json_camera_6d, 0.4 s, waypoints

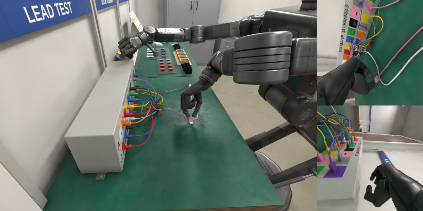R -185 -224 774, -81 59 -1, 16 20 -97, 6, tips 17 32 106, 18 62 108, 6 43 74, -10 40 66, -21 39 59. L 126 35 652, 1 100 6, 100 -1 -3, 1, tips 16 -35 122, 16 -57 123, 7 -44 73, -10 -40 65, -21 -39 59. Base. Camera 431, -2 -83 -56
{"right": {"position": [-0.185, -0.224, 0.774], "rotation": [0.570, 0.780, 0.257, 0.162, 0.201, -0.966], "gripper": 0.006, "thumb": [0.017, 0.032, 0.106], "index": [0.018, 0.062, 0.108], "middle": [0.006, 0.043, 0.074], "ring": [-0.010, 0.040, 0.066], "little": [-0.021, 0.039, 0.059]}, "left": {"position": [0.126, 0.035, 0.652], "rotation": [0.025, -0.063, 0.998, 1.000, -0.008, -0.026], "gripper": 0.001, "thumb": [0.016, -0.035, 0.122], "index": [0.016, -0.057, 0.123], "middle": [0.007, -0.044, 0.073], "ring": [-0.010, -0.040, 0.065], "little": [-0.021, -0.039, 0.059]}, "base": [0.000, 0.000, 0.000]}

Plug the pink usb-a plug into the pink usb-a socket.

{"right": {"position": [-0.185, -0.224, 0.774], "rotation": [0.570, 0.780, 0.257, 0.162, 0.200, -0.966], "gripper": 0.006, "thumb": [0.017, 0.031, 0.107], "index": [0.018, 0.062, 0.108], "middle": [0.006, 0.043, 0.073], "ring": [-0.010, 0.040, 0.066], "little": [-0.021, 0.039, 0.059]}, "left": {"position": [0.127, 0.040, 0.656], "rotation": [0.026, -0.064, 0.998, 1.000, -0.008, -0.026], "gripper": 0.012, "thumb": [0.015, -0.027, 0.125], "index": [0.015, -0.066, 0.126], "middle": [0.007, -0.044, 0.074], "ring": [-0.010, -0.040, 0.065], "little": [-0.021, -0.039, 0.058]}, "base": [0.000, 0.000, 0.000]}
